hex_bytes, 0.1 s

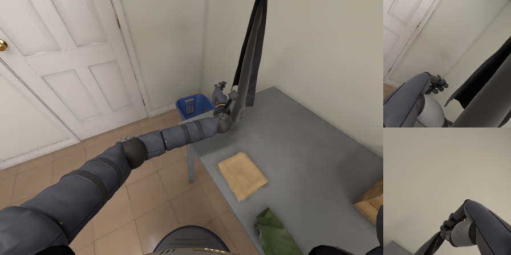R 188 53 535, 54 77 35, 64 -64 42, 0, tips 14 40 125, 20 50 126, 4 49 126, -13 47 122, -28 49 109. L 178 405 559, 71 19 67, 67 11 -74, 80, tips 15 1 124, 21 -94 126, 4 -94 125, -13 -94 122, -27 -96 107. Base. Head 0 50. Camera 603, 0 77 64, 100 0 0

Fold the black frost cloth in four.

8417E37FA800800800FF680080080080080080080080080080080080080080080080E8077FF8008008002B3800800800800800800800800800800800800800800800800800800800800
